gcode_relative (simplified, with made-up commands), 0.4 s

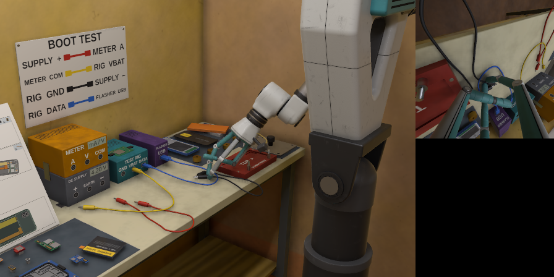R 534 -317 9, 42 43 -80, 56 57 60, 35, tips 0 53 154, 8 4 199, -8 4 199. Base. Camera -296 766 646, 57 -74 -36, -79 -62 1

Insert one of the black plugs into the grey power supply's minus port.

G91 G1 X0.0 Y0.0 Z0.0 A0.0 B0.0 C0.0 S39.2
M100 (index) -13.8 -4.0 -6.7
M100 (middle) 12.1 -5.2 -5.9
